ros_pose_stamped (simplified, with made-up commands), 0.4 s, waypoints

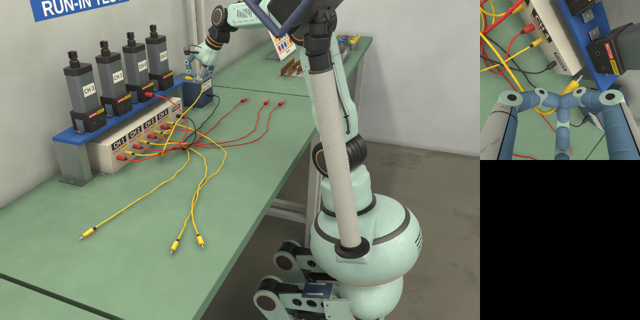R 539 -152 190, 53 1 -85, 43 -86 26, 0, tips 0 -7 133, 7 3 129, -5 8 134. Base. Camera -189 1077 631, 36 -80 -48, -92 -40 -3
pose: {position: {x: 0.5393, y: -0.1516, z: 0.1897}, orientation: {x: 0.926, y: 0.254, z: 0.270, w: 0.069}}
gripper: {position: 0.0000}
thumb: {thumb_x: 0.0000, thumb_y: -0.0069, thumb_z: 0.1327}
index: {index_x: 0.0071, index_y: 0.0032, index_z: 0.1288}
middle: {middle_x: -0.0045, middle_y: 0.0080, middle_z: 0.1337}
base: {forward: 0.0000, left: 0.0000, turn_left: 0.000}

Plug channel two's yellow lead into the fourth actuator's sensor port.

pose: {position: {x: 0.5884, y: -0.1817, z: 0.1628}, orientation: {x: 0.936, y: 0.203, z: 0.275, w: 0.086}}
gripper: {position: 0.0008}
thumb: {thumb_x: 0.0000, thumb_y: 0.0065, thumb_z: 0.1224}
index: {index_x: -0.0052, index_y: -0.0027, index_z: 0.1194}
middle: {middle_x: 0.0109, middle_y: -0.0065, middle_z: 0.1161}
base: {forward: -0.0001, left: 0.0000, turn_left: 0.000}
